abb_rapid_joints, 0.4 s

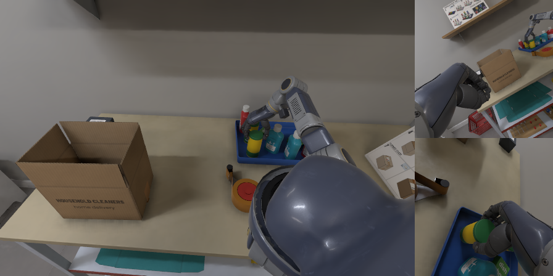R joints 83 71 -55 46 81 -91 -74, 378 -638 112, -11 -6 -99, 86 49 -13, 51, tips 15 14 124, 21 79 126, 4 81 125, -12 77 121, -27 78 109. L joints 84 76 -51 83 132 -95 -42, 397 341 353, 9 -50 -86, -51 72 -47, 0, tips 15 -41 123, 22 -51 125, 5 -49 125, -13 -51 122, -28 -53 109. Torso joints 611. Base. Head -45 41. Camera 92 -61 631, 53 -54 -65, -71 -70 0
T_ROB_R: MoveAbsJ [83.4,70.8,-55.0,45.9,80.6,-91.5,-73.8], vmax, fine, tool0;
T_ROB_R: g_MoveTo 50.8;
T_ROB_R: Set_thumb [15.2,14.2,124.2];
T_ROB_R: Set_index [21.3,78.9,125.6];
T_ROB_R: Set_middle [3.9,81.1,125.3];
T_ROB_R: Set_ring [-12.0,76.6,121.4];
T_ROB_R: Set_little [-27.0,78.0,109.2];
T_ROB_L: MoveAbsJ [84.2,76.1,-51.2,83.4,131.8,-95.0,-41.7], vmax, fine, tool0;
T_ROB_L: g_MoveTo 0.0;
T_ROB_L: Set_thumb [14.9,-41.5,123.4];
T_ROB_L: Set_index [21.7,-51.1,125.4];
T_ROB_L: Set_middle [4.5,-49.4,124.6];
T_ROB_L: Set_ring [-12.6,-50.9,121.9];
T_ROB_L: Set_little [-27.9,-52.6,109.0];
Set_torso [610.6];
Set_base [0.0,0.0,0.0];
Set_head [-45.3,40.7];

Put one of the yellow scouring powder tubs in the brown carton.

T_ROB_R: MoveAbsJ [83.5,72.2,-54.2,46.8,81.0,-93.1,-72.4], vmax, fine, tool0;
T_ROB_R: g_MoveTo 32.6;
T_ROB_R: Set_thumb [17.5,48.3,115.8];
T_ROB_R: Set_index [20.2,57.7,121.6];
T_ROB_R: Set_middle [4.7,67.0,122.4];
T_ROB_R: Set_ring [-12.1,71.5,120.4];
T_ROB_R: Set_little [-27.0,74.7,109.2];
T_ROB_L: MoveAbsJ [84.3,76.0,-51.1,83.4,131.8,-95.1,-41.7], vmax, fine, tool0;
T_ROB_L: Set_thumb [14.8,-43.7,122.3];
T_ROB_L: Set_index [21.2,-48.2,124.3];
T_ROB_L: Set_middle [4.6,-48.5,124.3];
T_ROB_L: Set_ring [-12.6,-51.3,121.9];
T_ROB_L: Set_little [-27.9,-53.0,109.0];
Set_base [0.1,0.0,0.0];
Set_head [-45.2,40.8];
